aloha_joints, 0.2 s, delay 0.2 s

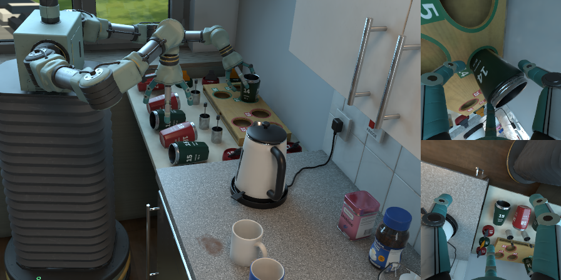R joints 106 56 -82 108 -125 136 95, 439 -300 1124, 0 0 -100, 0 100 0, 142, tips 0 -82 147, 71 41 147, -71 41 147. L joints 73 31 -58 51 -128 72 26, 766 276 956, 54 -27 -80, 74 60 30, 105, tips 0 62 146, 51 -29 146, -52 -30 147. Torso joints 381. Base. Camera 458 -1684 1827, 8 86 -51, 100 -5 6
[1.270, 0.535, -1.007, 0.887, -2.236, 1.261, 0.455, 0.74, 0.000, 0.062, 0.146, 0.051, -0.029, 0.146, -0.052, -0.030, 0.147, 1.855, 0.970, -1.436, 1.891, -2.183, 2.371, 1.655, 1.00, 0.000, -0.082, 0.147, 0.071, 0.041, 0.147, -0.071, 0.041, 0.147, 0.381, 0.000, 0.000, 0.000]

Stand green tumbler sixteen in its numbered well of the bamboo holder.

[1.293, 0.661, -1.034, 1.138, -2.269, 1.366, 0.559, 0.77, 0.000, 0.062, 0.146, 0.054, -0.031, 0.146, -0.054, -0.031, 0.147, 1.855, 0.971, -1.436, 1.892, -2.183, 2.371, 1.655, 1.00, 0.000, -0.082, 0.147, 0.071, 0.041, 0.147, -0.071, 0.041, 0.147, 0.381, 0.000, 0.000, 0.000]
